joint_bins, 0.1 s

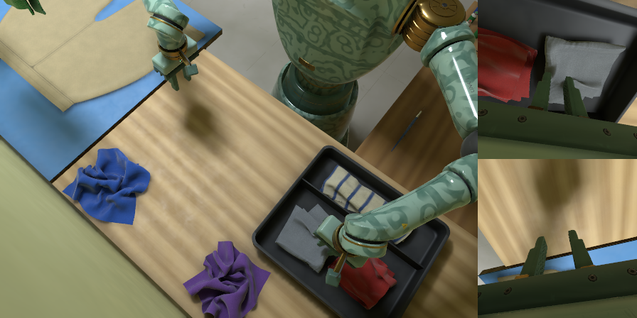R joints 101 47 -86 112 125 -111 14, 489 -197 102, 0 2 -100, 100 -4 0, 34. L joints 102 54 -96 78 127 -96 51, 586 361 58, -1 -13 -99, -1 -99 13, 20. Torso joints 214. Base. Camera 856 304 933, -32 -26 -91, -65 76 1

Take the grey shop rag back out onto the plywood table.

128 128 128 128 128 128 128 79 133 128 127 134 129 121 132 51 128 128 128 128
